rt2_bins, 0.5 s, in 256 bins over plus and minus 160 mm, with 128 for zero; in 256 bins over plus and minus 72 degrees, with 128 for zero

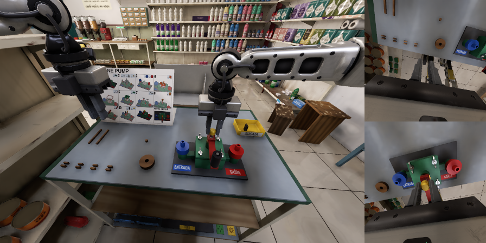R 428 -124 173, 0 0 -100, -14 -99 0, 21. L 412 211 262, 1 0 -100, -13 -99 0, 16. Base. Head -3 38. Camera 126 -4 452, 79 -4 -62, -5 -100 0

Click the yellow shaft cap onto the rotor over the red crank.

0 128 128 125 128 128 128 255 128 128 128 128 128 128 218 128 128 128 128 128
